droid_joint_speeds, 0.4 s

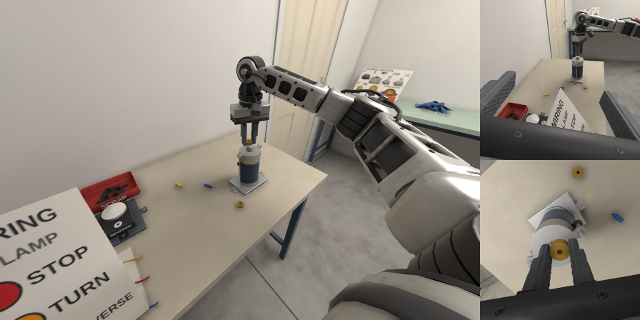R joints 90 46 -74 78 -93 106 -140, 517 -299 213, 0 0 -100, 16 99 0, 23. L joints 25 58 39 112 -54 90 -35, 332 315 444, 45 -87 -18, -87 -40 -29, 110. Torso joints 447. Base. Head -29 36. Camera 117 -42 476, 71 -39 -59, -49 -87 0

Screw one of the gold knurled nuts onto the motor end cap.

[-0.05, -0.15, -0.03, -0.02, -0.02, -0.08, -0.72, 1.00, 0.00, 0.00, 0.00, 0.00, 0.00, 0.00, 0.00, 0.00, 0.000, 0.000, 0.000, 0.000, 0.00, 0.00]
